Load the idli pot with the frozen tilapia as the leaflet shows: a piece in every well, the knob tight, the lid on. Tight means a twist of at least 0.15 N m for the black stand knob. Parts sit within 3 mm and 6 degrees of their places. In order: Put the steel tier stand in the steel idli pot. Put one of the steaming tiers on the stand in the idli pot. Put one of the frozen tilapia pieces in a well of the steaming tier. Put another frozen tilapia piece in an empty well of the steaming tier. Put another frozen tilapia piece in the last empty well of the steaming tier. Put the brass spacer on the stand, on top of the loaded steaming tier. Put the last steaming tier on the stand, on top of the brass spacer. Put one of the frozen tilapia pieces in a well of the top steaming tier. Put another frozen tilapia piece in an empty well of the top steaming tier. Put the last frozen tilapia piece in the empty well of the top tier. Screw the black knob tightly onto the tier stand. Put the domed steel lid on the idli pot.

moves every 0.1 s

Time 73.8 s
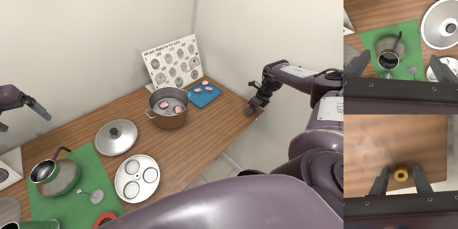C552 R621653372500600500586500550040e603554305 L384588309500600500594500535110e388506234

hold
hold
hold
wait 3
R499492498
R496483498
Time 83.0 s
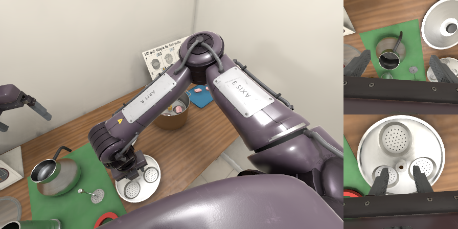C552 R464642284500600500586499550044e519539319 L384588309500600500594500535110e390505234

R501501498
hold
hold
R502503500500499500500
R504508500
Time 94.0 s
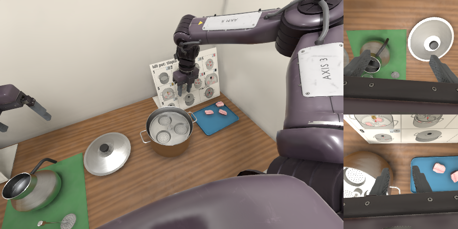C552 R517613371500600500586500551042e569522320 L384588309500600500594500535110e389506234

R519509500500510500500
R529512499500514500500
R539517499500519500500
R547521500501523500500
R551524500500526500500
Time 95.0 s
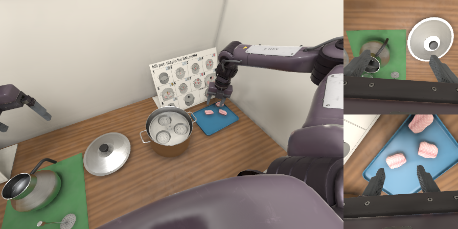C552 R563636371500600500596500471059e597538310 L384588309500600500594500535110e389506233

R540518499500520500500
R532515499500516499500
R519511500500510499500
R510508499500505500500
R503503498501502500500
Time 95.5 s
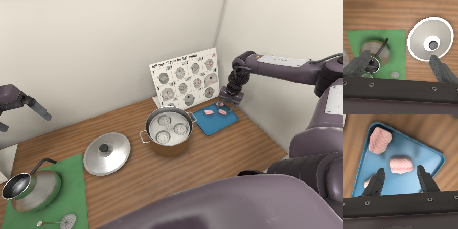C552 R578644372500600500585500447059e601545307 L384588309500600500594500535110e388506234

hold
hold
R500499499
R500500499
R498505498500502500500
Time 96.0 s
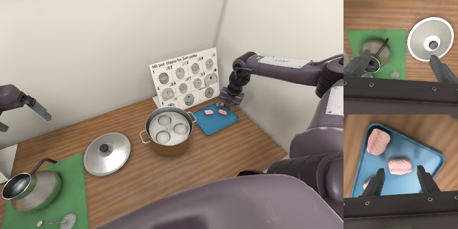C552 R578645372500600500584500446059e602545307 L384588309500600500594500535110e388506234

R497511497500503500500
R498514497500502500500
R499513498e497511504
R500507498
R500502498
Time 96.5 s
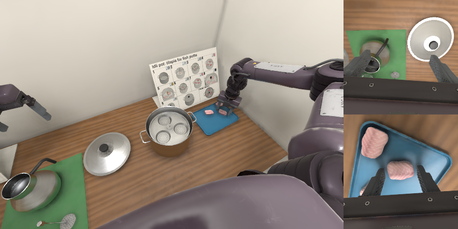C552 R578651371500600500583500443059e601548308 L384587309500600500594500535110e389505233

hold
R500499498500500500479
hold
R500499499
hold
hold
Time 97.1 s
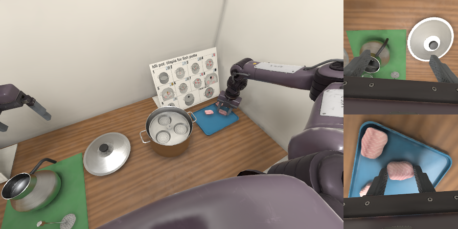C552 R578651371500600500583500444046e601549308 L384587309500600500594500535110e389505234

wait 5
R499499498
hold
hold
R499499499
hold
R499498499
R499492498
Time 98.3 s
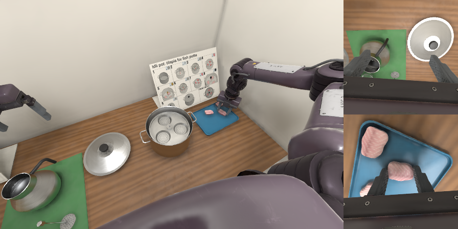C552 R577651371500600500583500444046e601549308 L384587309500600500594500535110e389505234

R498484497
R492473494
R484464490
R472462482
R461465475
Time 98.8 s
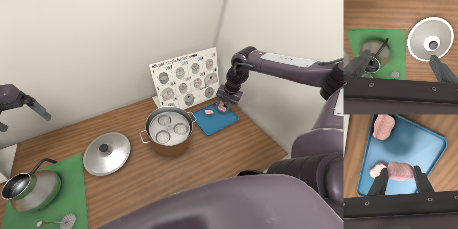C552 R570636367500600501582501443046e604545304 L384587309500600500594500535110e388505233

R457468473e495487503
R456469473e491482506
R456469472e487478508
R455470472e484474509
R455472471e480473510
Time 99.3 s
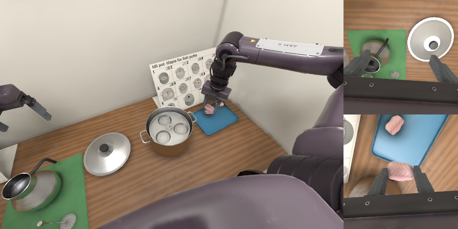C552 R546619352500600501582500443046e601535306 L384588309500600500594500535110e389506234

R454476471e477472510
R452485470e471477513
R450494469e467483516
R449499469
R448499468499499501500e459487516
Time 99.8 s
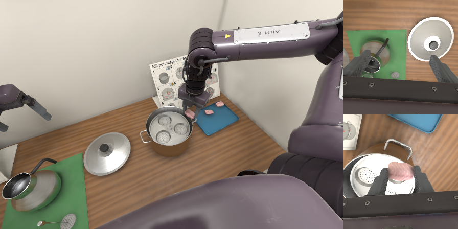C552 R519612336501600500582500443046e586524313 L384588309500600500594500535110e389505234

R450499468e455482512
R452499469
R457499473
R466501478
R479503486
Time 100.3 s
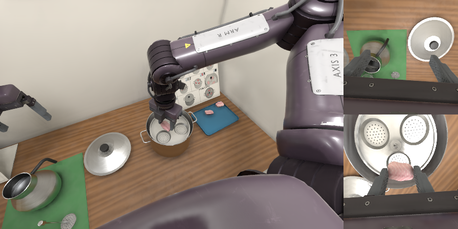C552 R494612322500600500583500444046e564518319 L384588309500600500594500535110e389506234

R490506493
R496504497
hold
hold
hold
hold
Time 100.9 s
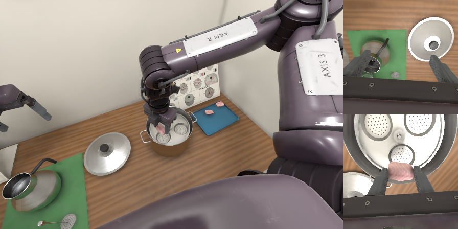C552 R490614320500600500583500444046e561519320 L384588309500600500594500535110e389506234

hold
R503500500
hold
hold
hold
R501501500500497500500
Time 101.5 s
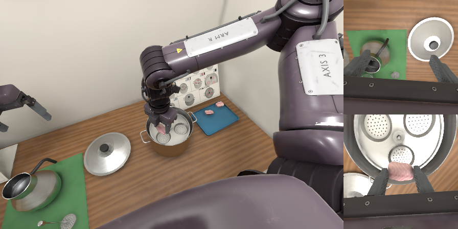C552 R491614320500600500583500444046e561520320 L384588309500600500594500535110e389506234

R502503500500493500500
R502506500501489500500
R503509500501487500500e496499500
R503516500500490500500
R501521500500495500500
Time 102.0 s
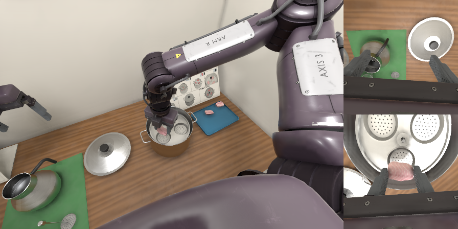C552 R491620320500600500592500460046e560520320 L384588309500600500594500535110e389506234

R501523499
R501521500
R501517500
R501511499500500501514
R502505498500500500512
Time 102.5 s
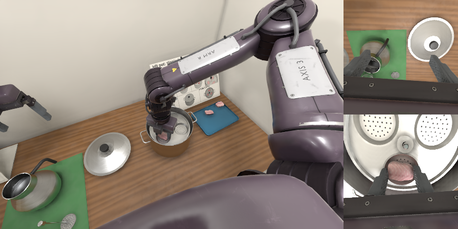C552 R491630320500600500592500461046e557526323 L384588309500600500594500535110e389506234

R502502499
hold
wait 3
R501499499
hold
hold
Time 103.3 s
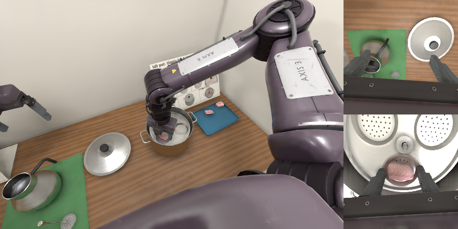C552 R491631320501600500592499461058e557526323 L384588309500600500594500535110e389506234

R501493499
R501485500
R503473501500502501500
R506464503500506501500e513482491
R514467508500514500500
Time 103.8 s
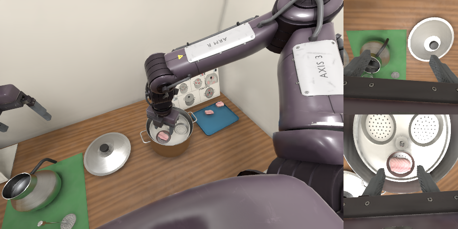C552 R493618322500600500589500455058e561521320 L384588309500600500594500535110e389505234

R520476513500521500500
R527487520500530500500
R534496526500537500500
R539500529500543500500e530509494
R541500531500546500500e528509493
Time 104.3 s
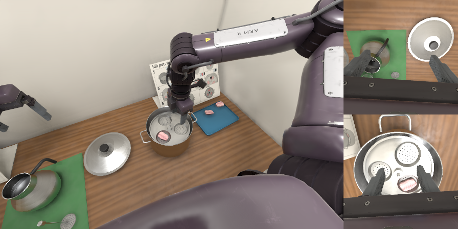C552 R508613333500600500548500412058e578522316 L384588309500600500594500535110e389506234

R541499531500547499500e526510493
R540499530500546500500e522511493
R536500528500541500500e517509494
R531500524500535499500
R525501519501529499500
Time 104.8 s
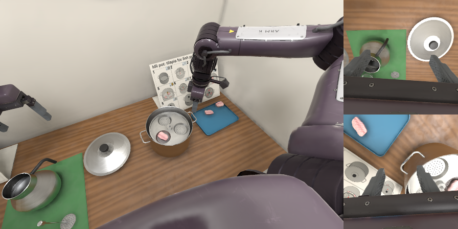C552 R530613351500600500463500407058e590527312 L384588309500600500594500535110e389506234

R522504515501525500500
R522510516500525500500
R525518518500528500500
R528528521501531500500
R530536523501534500500e500514504
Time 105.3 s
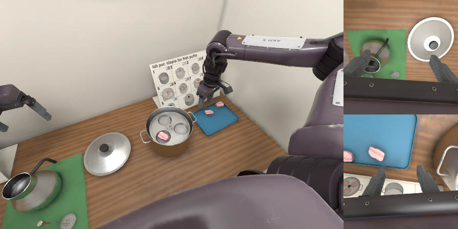C552 R544624362500600500420500441058e595534311 L384588309500600500594500535110e389506234

R529540522500533500500
R526539520500530500500
R521533515501525500500
R516525512501519500500
R511516508501512500500
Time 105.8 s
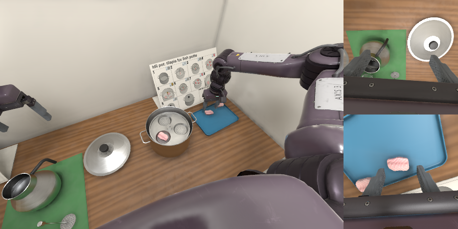C552 R556642370500600500401500483058e593542313 L384588309500600500594500535110e389506233

R506509504501507500500
R502504501
R500501499500501500500
hold
hold
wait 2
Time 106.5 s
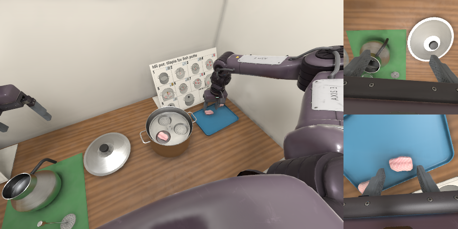C552 R558645372500600500400500490058e593544314 L384588309500600500594500535110e389506233

R498498498
hold
hold
hold
R500506498
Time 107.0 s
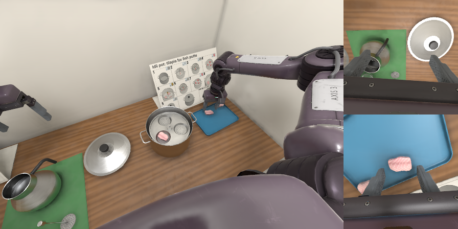C552 R557645372500600500401500490058e593544314 L384588309500600500594500535110e389506234

R500512498
R500514498
R500513498
R500508499e496508503
hold
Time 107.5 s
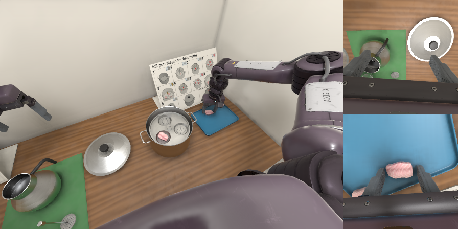C552 R557652371500600500401500490058e592547315 L384588309500600500594500535110e389506233

hold
R500498498500500500479
hold
R500500499
hold
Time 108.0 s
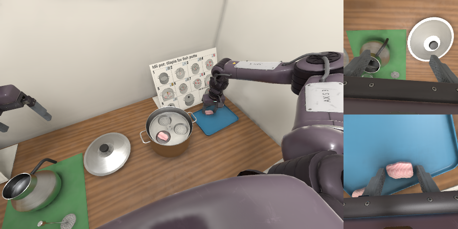C552 R557652371500600500401500490056e592548315 L384588309500600500594500535110e389506233

hold
hold
hold
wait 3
R500492498
R499484498501499500500
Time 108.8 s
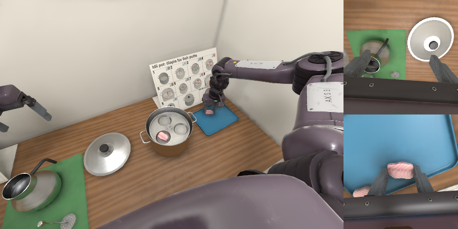C552 R557650371500600500401500490046e592547314 L384588309500600500594500535110e389506233

R496472495501496500500
R491462490500492500500
R483457483500485500500
R475457476499479499500
R471456472499475499500e497478498
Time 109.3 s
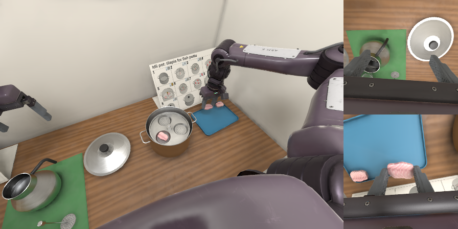C552 R548628363500600501407500463046e596541311 L384588309500600500594500535110e388506234

R469458470499473500500e494473498
R467464468500471500500e491476500
R465471466500468500500e487476502
R461482463499465500500e482478505
R459492461499464500500e478484508
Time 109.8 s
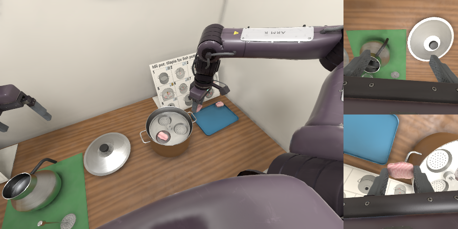C552 R528613345500600500445500416046e592527310 L384588309500600500594500535110e389505234

R461497463500466500500
R466499467500470500500
R474500473499476500500
R481500480499482500500
R488503487500489500500
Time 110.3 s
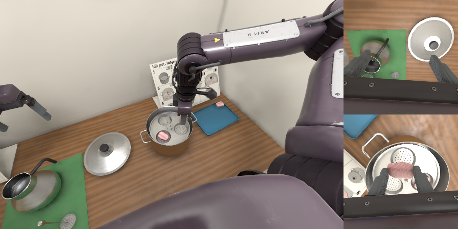C552 R512613331501600500490500401046e582523315 L384588309500600500594500535110e389505234

R494506493500494501500
R498504497
hold
R501499499500500500500
hold
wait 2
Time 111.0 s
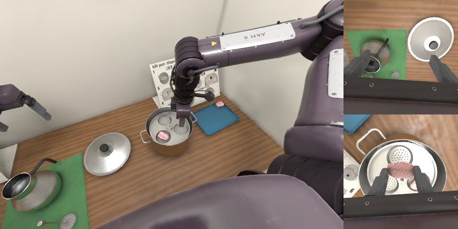C552 R511614330500600500493500400046e581523315 L384588309500600500594500535110e389505234

R501500500
hold
hold
hold
R501501499500497500500
R501503499500494500500
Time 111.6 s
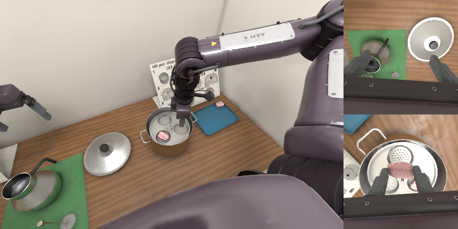C552 R511615330500600500495500400046e581523316 L384588309500600500594500535110e389505234

R501507499500491500500
R500511500500489500500e495500503
R500518500501493500500
R501523499501497500500
R501523499
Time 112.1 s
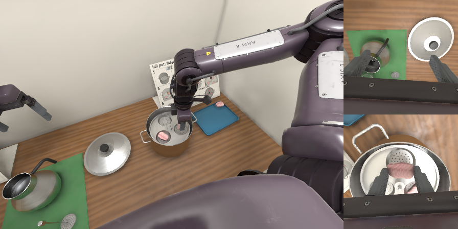C552 R511623330501600500509500400046e579526317 L384588309500600500594500535110e389506234

R501519499
R501514499
R501509499500500501514
R501505499500500500513
R500502499
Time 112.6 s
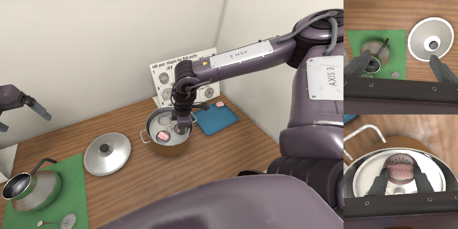C552 R511631330500600500509500400046e577529319 L384588309500600500594500535110e389506234

hold
hold
hold
hold
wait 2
R501493499
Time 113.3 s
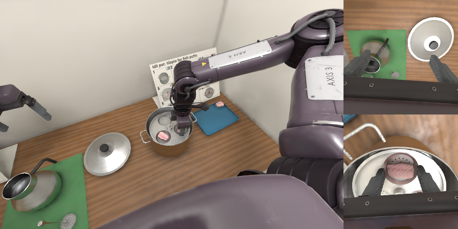C552 R511631330501600500509500400059e577529319 L384588309500600500594500535110e389506234

R501485500
R503473501500498500500e505488494
R507464504500495500500e509483490
R515467511500489500500e514486488
R522475518500482500500e516491488
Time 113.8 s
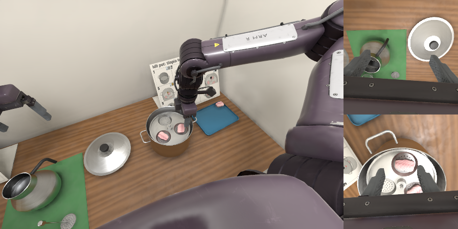C552 R516615334500600500522500402059e583523315 L384588309500600500594500535110e389505234

R531487526500474500500e518497489
R538497533500468500500e517502491
R542504537500465500500e516504492
R543508537500464500500e511505495
R542515536501465499500e507509499
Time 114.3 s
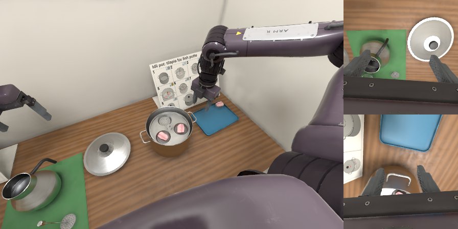C552 R537616353499600500575500434059e593524309 L384588309500600500594500535110e389506234

R540522535501466499500e506517503
R540526534501466500500e503521506
R540527534501466500500e500523508
R539528533501467499500e497523509
R538527533501467499500e492521511
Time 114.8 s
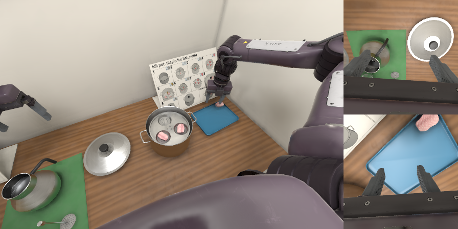C552 R558629370500600500599500486059e595535311 L384588309500600500594500535110e389506233

R536525532501468500500e489520512
R534524530501470500500e484520514
R528521525501475500500e484521513
R520517519501481500500e483518512
R513512511501488499500e486513509
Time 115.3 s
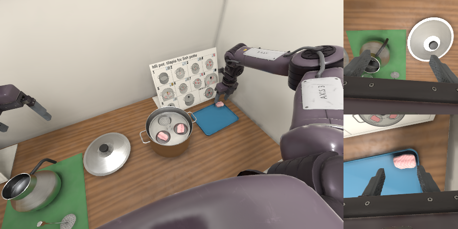C552 R576643386500600500592500539059e588545316 L384588309500600500594500535110e388505233

R507508505501493499500e490509506
R503504501e493505504
R500500500500499500500e493504504
hold
hold
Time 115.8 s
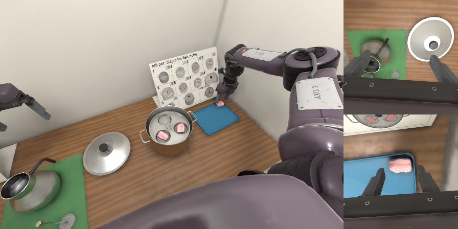C552 R577644388500600500590500543059e586546318 L384587309500600500594500535110e389505233

hold
hold
R499499497
hold
R499499497
hold
